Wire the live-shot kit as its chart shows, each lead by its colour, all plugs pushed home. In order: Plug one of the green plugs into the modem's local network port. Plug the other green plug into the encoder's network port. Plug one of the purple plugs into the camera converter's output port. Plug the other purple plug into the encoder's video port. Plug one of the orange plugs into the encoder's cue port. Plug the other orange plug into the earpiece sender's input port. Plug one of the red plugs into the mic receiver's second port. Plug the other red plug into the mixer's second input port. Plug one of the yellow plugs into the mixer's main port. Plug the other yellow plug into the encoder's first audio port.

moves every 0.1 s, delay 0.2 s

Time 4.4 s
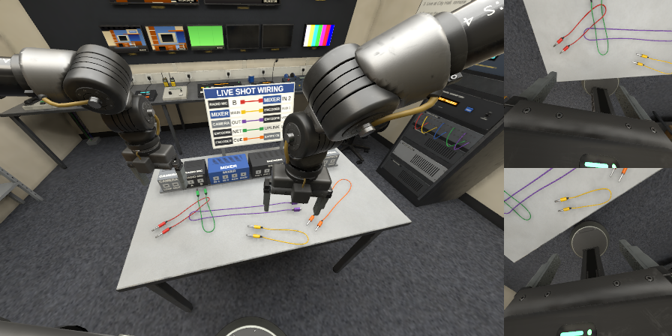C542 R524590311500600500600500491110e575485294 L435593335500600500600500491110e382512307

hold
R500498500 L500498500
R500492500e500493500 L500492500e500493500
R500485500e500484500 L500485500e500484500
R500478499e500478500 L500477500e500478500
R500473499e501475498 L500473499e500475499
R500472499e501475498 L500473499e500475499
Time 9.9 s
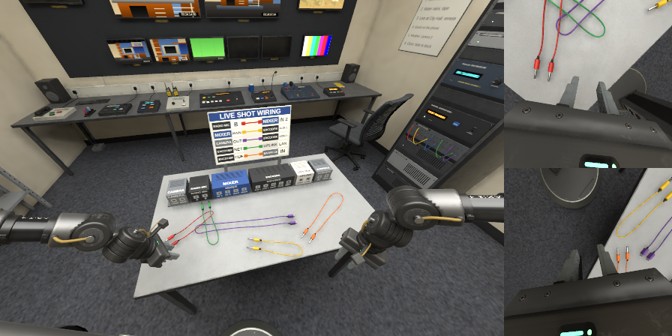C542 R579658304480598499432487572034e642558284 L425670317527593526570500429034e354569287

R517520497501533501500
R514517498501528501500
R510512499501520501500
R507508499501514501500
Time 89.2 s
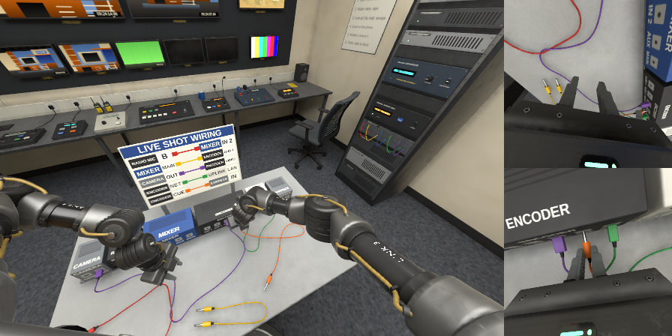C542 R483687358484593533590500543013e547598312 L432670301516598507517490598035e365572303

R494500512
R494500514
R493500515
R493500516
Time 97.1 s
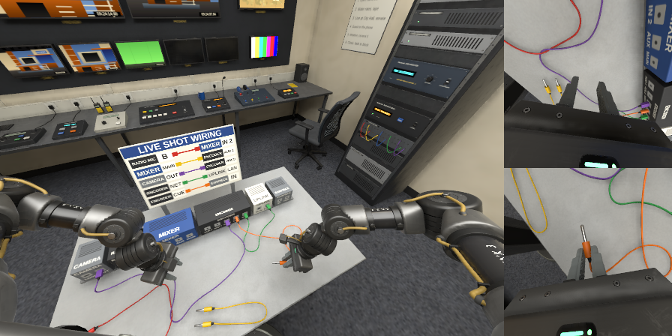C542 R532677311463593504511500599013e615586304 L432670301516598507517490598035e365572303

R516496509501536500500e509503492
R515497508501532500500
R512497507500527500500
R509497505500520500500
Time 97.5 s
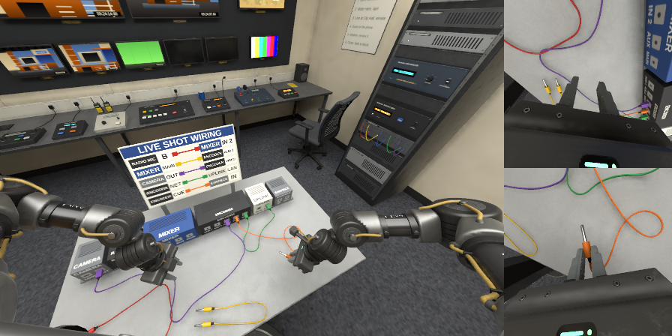C542 R539675315469593522557500582013e620587300 L432670301516598507517490598035e366572302

R506498503500513500500
R503499502500507500500
hold
hold
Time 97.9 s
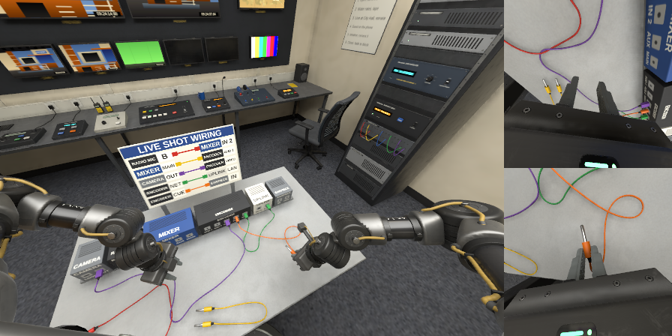C542 R542674317476593529576500565013e620588300 L432670301516598507517490598035e366572302

hold
B500500503
B500500513
B500500528
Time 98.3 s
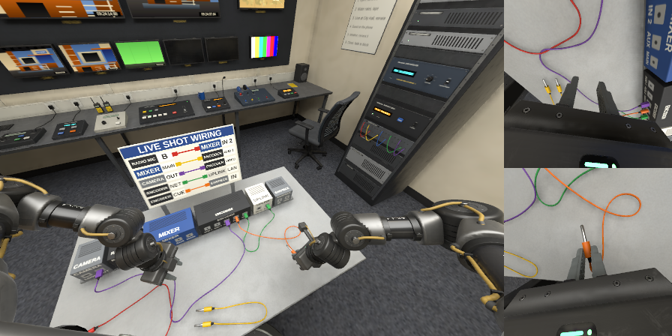C542 R542674317476593529577500564013e620588299 L432670301516598507517490598035e366572303

L498500499 B500500542
R498500500 B500500554
B500500562
B500500569
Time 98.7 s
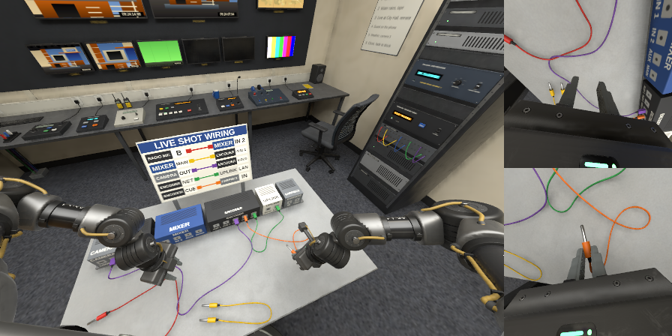C542 R542674317476593529577500564013e621588297 L432670301516598507517490598035e367572305

R499499500 L500500499 B500500572
B500500572
B500500568
B500500562
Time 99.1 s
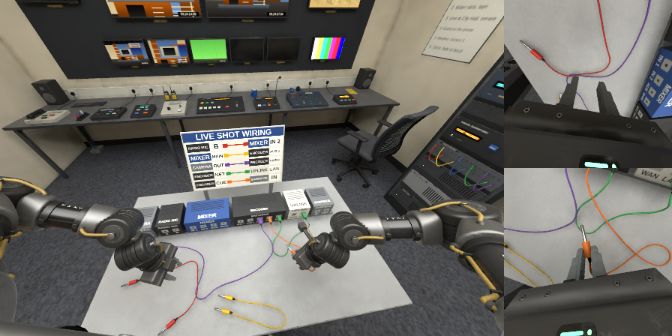C542 R542674317476593529577500564013e619588300 L432670301516598507517490598035e365572302

B500500553
B500500541
R502500499 B500500528
L502499501 B500500514
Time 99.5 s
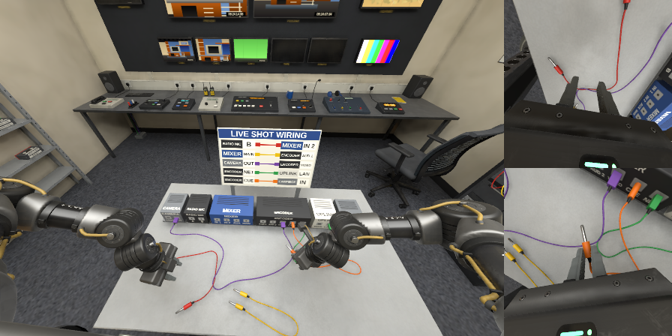C542 R542674317476593529577500564013e620588300 L432670301516598507517490598035e366572302

R503500499
R502500500
hold
hold
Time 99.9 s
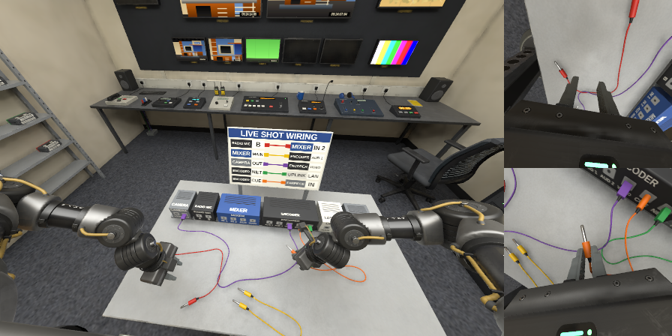C542 R543674317476593529577500564013e620588300 L432670301516598507517490598035e365572302

hold
R509500500500503500500
R521501501500506500500
R535501502500510500500
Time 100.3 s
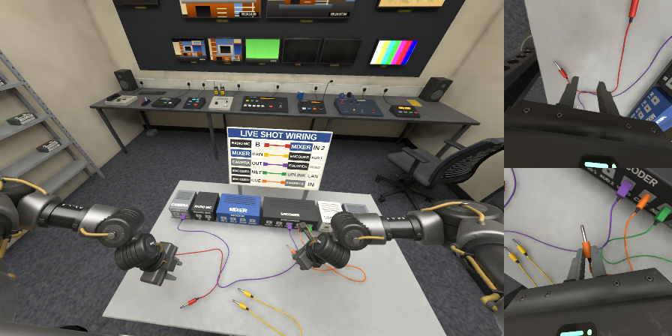C542 R544674317476593529578500563013e621588299 L432670301516598507517490598035e366572302

R546501502500514500500
R556501502500517500500e537490466
R563502502500519500500e538487462
R565502503500520500500e535486461
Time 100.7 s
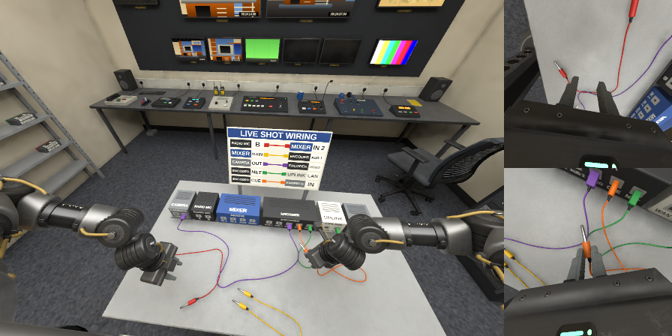C542 R561675318482593533588500548013e632585289 L432670301516598507517490598035e365572302

R567502503500521500500e532486460
R567502504501521500500e527486462
R567503505501520500500
R564507509500519500500
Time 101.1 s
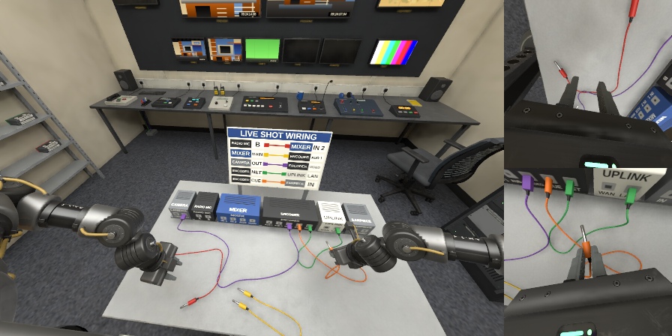C542 R588676319492593537598500521013e646579273 L432670301516598507517490598035e365572302

R561511514500519499500
R548516520500515499500
R536519524500510500500
R520518523500505500500
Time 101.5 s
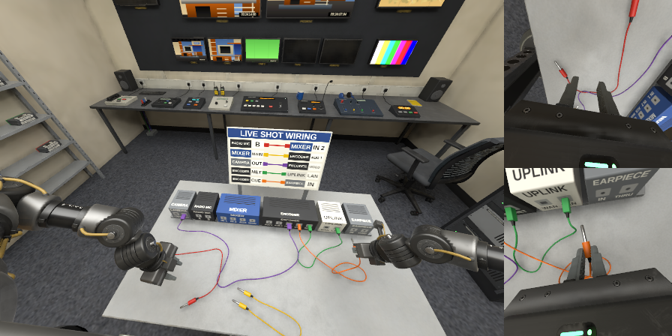C542 R611680325502593537600500496013e650578265 L432670301516598507517490598035e365572303

R509514517500503500500
R503508509
hold
hold
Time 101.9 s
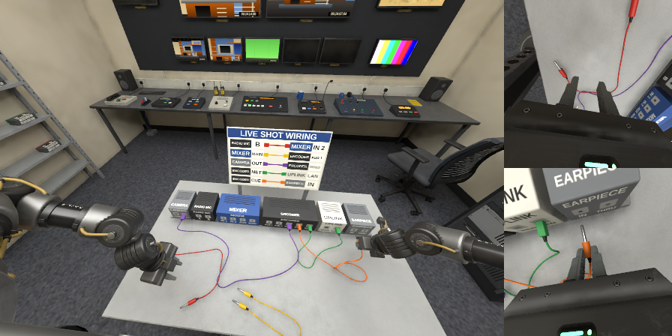C542 R617686332503593537600500490013e647581269 L432670301516598507517490598035e365572302

hold
hold
R501501505e497498507
R501502510499500499500e495499511
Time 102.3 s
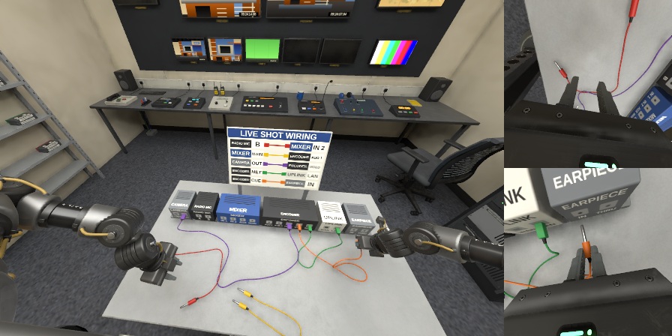C542 R617686332503593537600500490013e647581269 L432670301516598507517490598035e365572302

R501501512
R500501509
R501499508
R501499507
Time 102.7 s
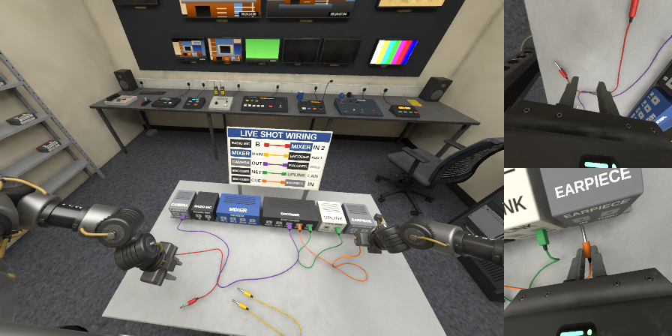C542 R618686336504593536600499490013e645581272 L432670301516598507517490598035e366572302

R501499508
R500500508
R500500506
hold
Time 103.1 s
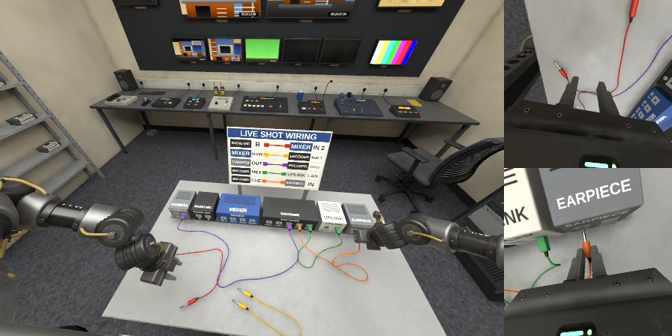C542 R618686339504593536600499490013e644581275 L432670301516598507517490598035e365572303

hold
R499500501
hold
R499500503
R500500506
R500500510
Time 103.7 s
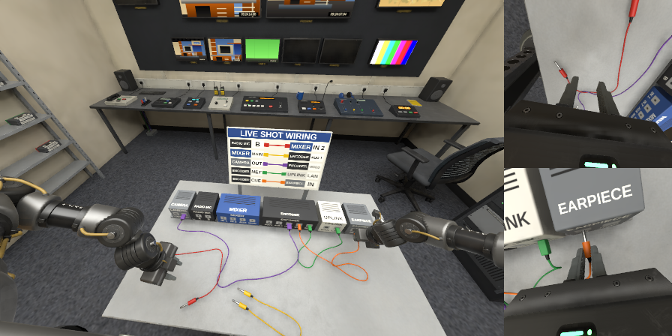C542 R618686340504593536600499490013e644582275 L432670301516598507517490598035e365572303

R500500512
R500500513
R500500513
R500500515
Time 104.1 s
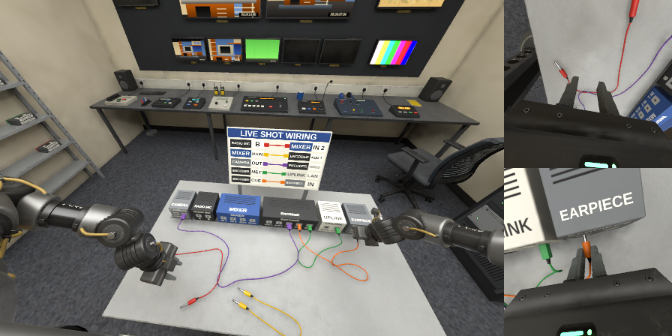C542 R618686342504593536600499490013e643582277 L432670301516598507517490598035e366572303

R501500516
R500500513
hold
hold
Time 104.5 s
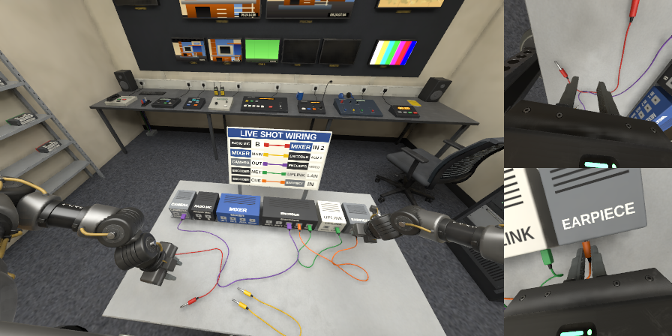C542 R618686345504594535600499491013e641582279 L432670301516598507517490598035e365572303

hold
hold
R499499505
R499499502
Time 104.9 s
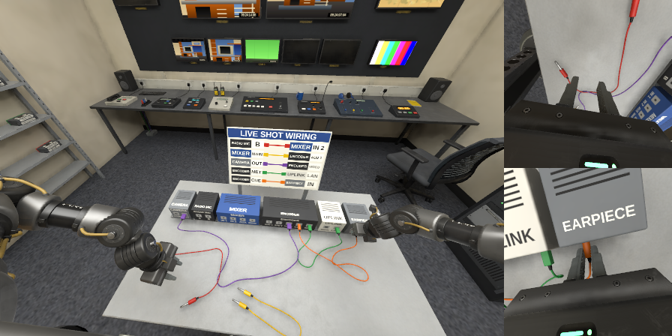C542 R618686346504594535600499491013e641582280 L432670301516598508517490598035e365572303

R499499500
R499499498
hold
hold
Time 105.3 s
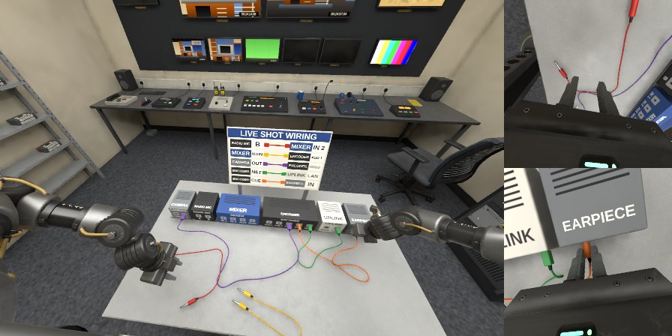C542 R618686344504593536600499490013e642582277 L432670301516598507517490598035e365572302

R499499499501499501519
hold
hold
R500500499500500500500
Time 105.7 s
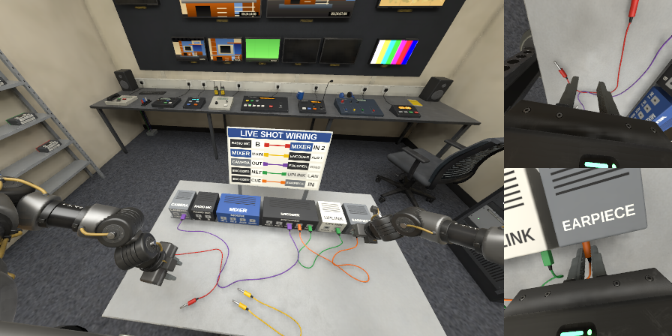C542 R618686344504593536600500491015e642582277 L432670301516598507517490598035e365572302

R500499498 L499500501
R499493494 L493502507500498504500
R497484488500499500500e509487492 L485504514500495509500
R493475478500495500500 L475507523499492514500
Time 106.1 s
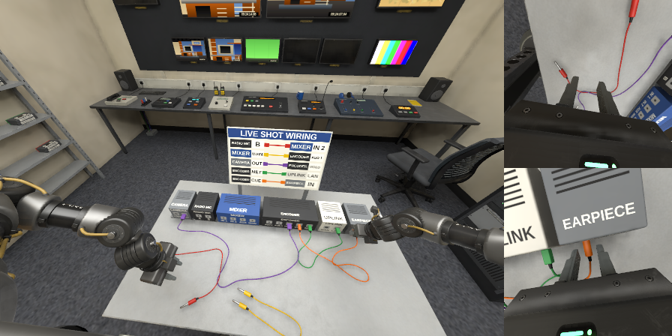C542 R618686344503593536600500491032e643582276 L432670301515599507517490598035e366571303

R487471469500491500503 L467510530498489519500
R477472458500484500500 L459515537497487524500
R467477452501478500500 L455519540497487526500
R460486448500472501500 L459524536497488523500
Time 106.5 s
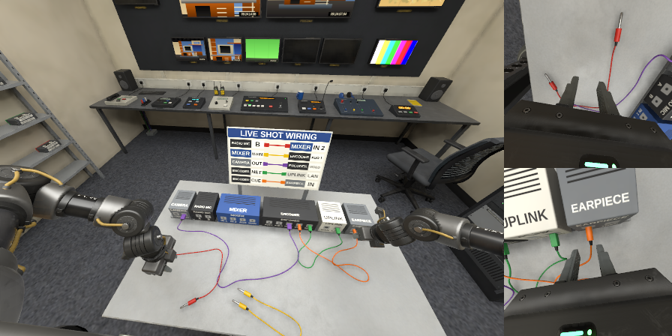C542 R614676334500593537600500500032e650574268 L421674311494600506507495600035e376570313

R458493449500470501500e509494479 L469528527497491518500
R460497454500471501500 L481527517497495511500
R466498461500476501500 L491521508498498506500
R474499471500482501500 L496513502
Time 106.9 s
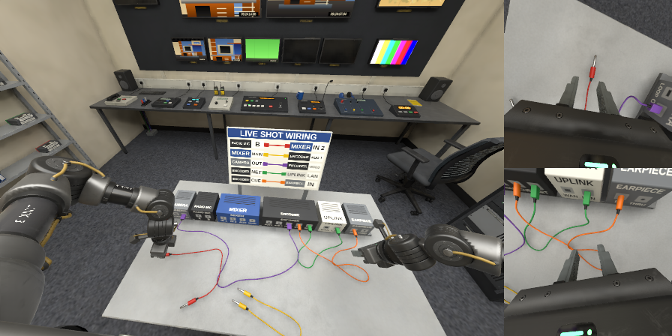C542 R599670313486593535593500537035e654572258 L406684324466594498493499600035e389576320

R483499480500488501500
R491500489500493501500
hold
hold
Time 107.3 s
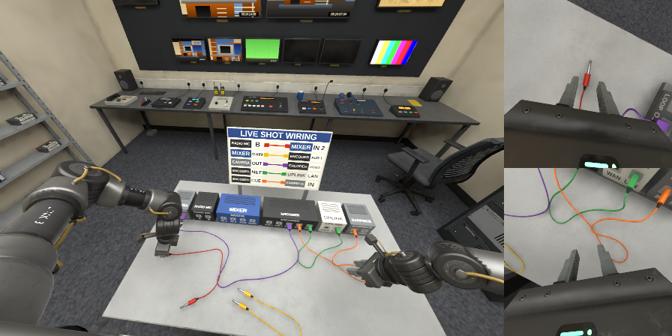C542 R589670303478592531582501558035e654573256 L405688326463593497492500600035e391578321

hold
L500506500
L501512500
L501518500e501517495
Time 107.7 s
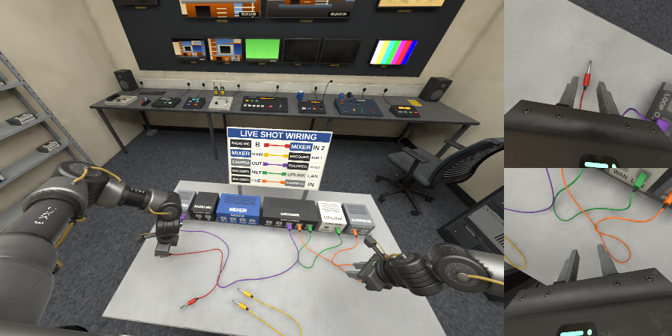C542 R589670302477592531581501558035e654573256 L404689325463593497492500600035e391579321

L501519501501499499500e499521492
L500517500e498518492
L500513500
L500509500
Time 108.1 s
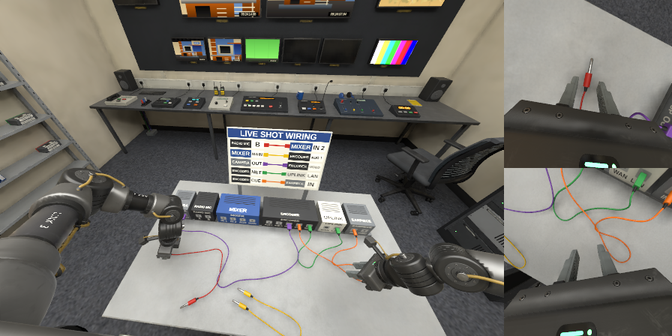C542 R589670302477592531582501558035e654573256 L405695325463593497491500600035e391586319

L500505500
R500500500
L500501500500500500465
L500500500
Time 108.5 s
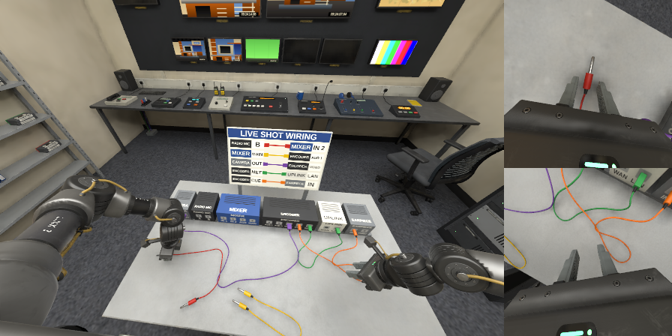C542 R589670302477592531582501558035e654573256 L405699325463593497491500600035e392588318

hold
hold
hold
hold
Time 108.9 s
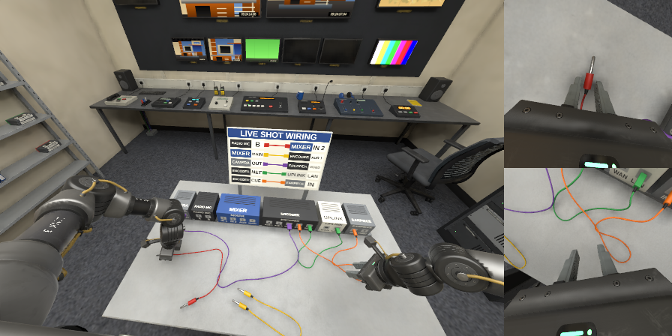C542 R589670302477592531582501558035e654573256 L405699325463593497491500600013e392588318

L500498500
L500490500
L501480500500497500500
L503468501500490500500
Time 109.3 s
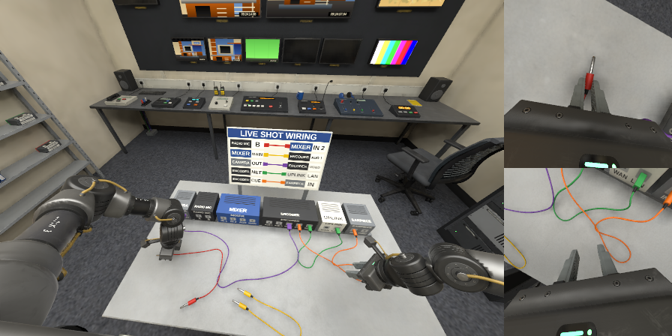C542 R589670302477592531582501558035e654573256 L405697325463593497491500600013e391587318

L505461502500481500500
L507466502499471501500e501477508
L509477502499464501500e507481510
L511488504499461500500e507491507
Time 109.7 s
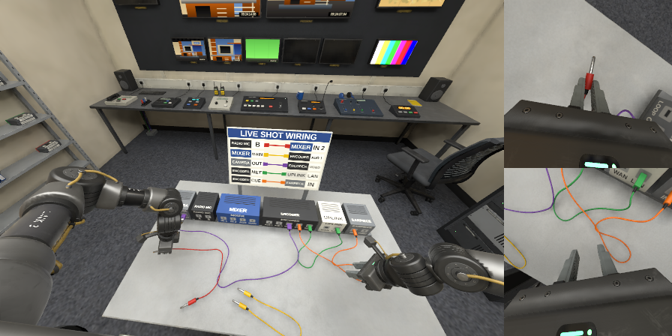C542 R589670303477592531582501558035e654573256 L407683326466593486461499592013e389579320

L511494504499461500500e505496504
L511497504500460500500e502495502
L511498503500461500500
L511499503500461499500
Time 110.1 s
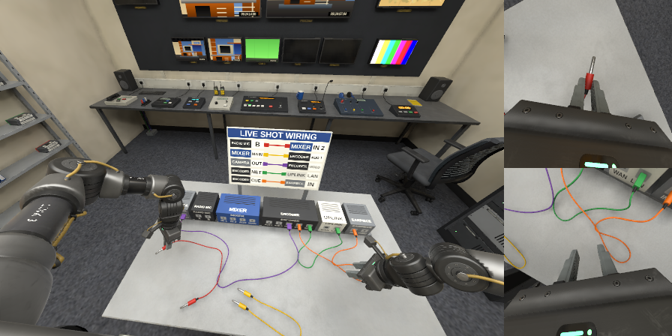C542 R589670302477592531582501558035e654573256 L412680328478593470418500558013e391575322

L511499503500461499500
L511499504500460500500
L510499503500463500500
L506499502500476500500
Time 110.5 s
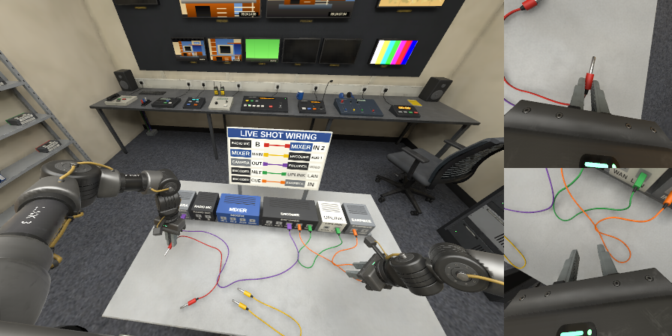C542 R589670302477592531582501558035e654573256 L416680329496593463401500512013e388577319

hold
hold
hold
L505499501500485500500
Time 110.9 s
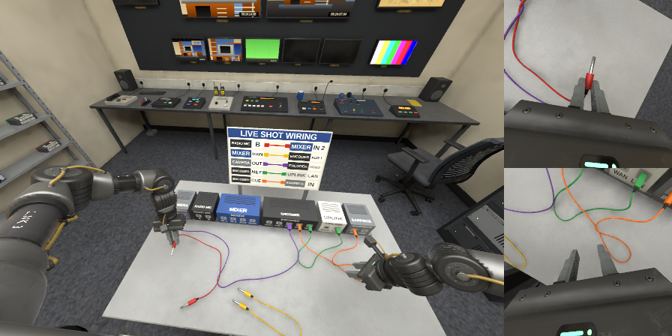C542 R589670302477592531582501558035e654573256 L417679330503593463400500491013e385578318

L509499502500469500500
L511499503500461499500
L510498503500460499500
L511498504500460499500
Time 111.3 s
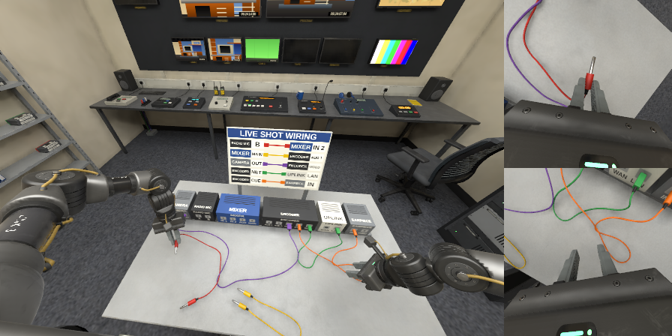C542 R589670302477592531582501558035e654573256 L421679331518593467412500452013e380580313

L511498504500460500500e478504479
L511499503500460500500e478503478
L511498503500460500500
L511498503500460499500
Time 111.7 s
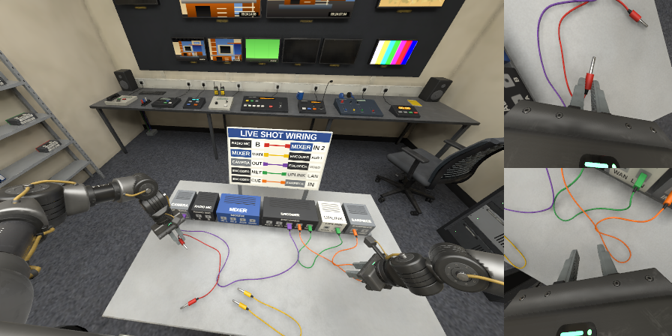C542 R589670302477592531582501558035e654573256 L425679332531593480445500417013e371582305

L511498504500461499500
L511498503500461499500
L512498503500460500500
L511498504500460500500
